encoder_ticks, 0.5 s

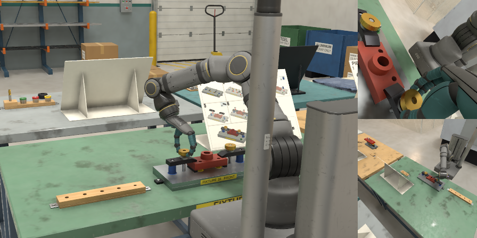R joints 11 40 41 82 -20 104 -170, 413 83 92, 0 0 -100, -92 -38 0, 31, tips 13 16 105, 20 61 106, 5 60 106. Torso joints 524. Base. Camera -764 694 578, 86 -43 -28, -44 -90 2
2176,2499,2510,2987,1817,3234,115,31,13,16,105,20,61,106,5,60,106,524,0,0,2048

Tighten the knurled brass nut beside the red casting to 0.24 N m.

2313,2415,2439,3079,2170,3026,555,12,18,57,85,17,39,97,4,40,96,524,0,0,2048
